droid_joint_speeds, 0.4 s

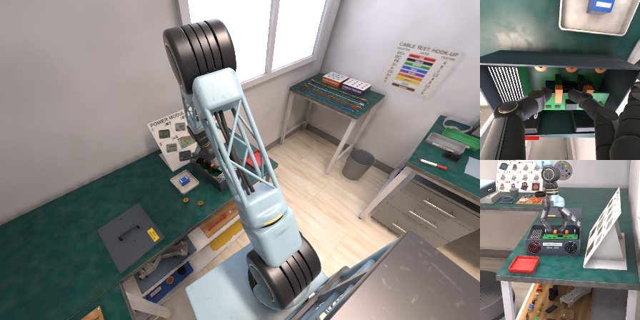R joints -2 36 -8 114 -9 24 -10, 685 -99 86, 10 -16 -98, 97 23 6, 30, tips 0 -28 176, 30 125 157, 0 25 178, -30 124 157. Torso joints 480. Camera 7 159 862, 57 -38 -73, -55 -84 0

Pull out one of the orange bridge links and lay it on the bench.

[0.00, 0.02, 0.00, 0.00, 0.00, -0.01, 0.00, 0.83, 0.000, 0.008, -0.001, 0.000, 0.000, 0.000, 0.000, -0.008, 0.000, 0.000, 0.000, 0.000, 0.000]
